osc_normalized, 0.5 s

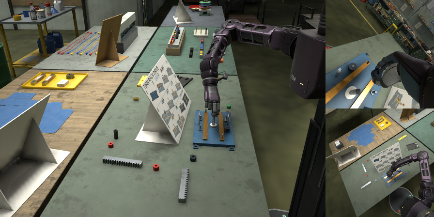R 397 -134 114, 1 0 -100, 5 100 0, 18, tips 12 23 104, 20 55 105, 5 53 104, -9 36 48, -19 35 43. Base. Camera 743 985 739, -10 -88 -46, -99 12 -2

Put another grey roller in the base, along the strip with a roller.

[-0.430, -0.417, -0.081, 0.003, -0.005, 0.728, 0.90, -0.003, -0.020, 0.006, 0.000, 0.018, 0.007, 0.000, 0.011, 0.006, 0.001, -0.007, 0.007, 0.000, 0.000, 0.000, 0.000, 0.000, 0.000]
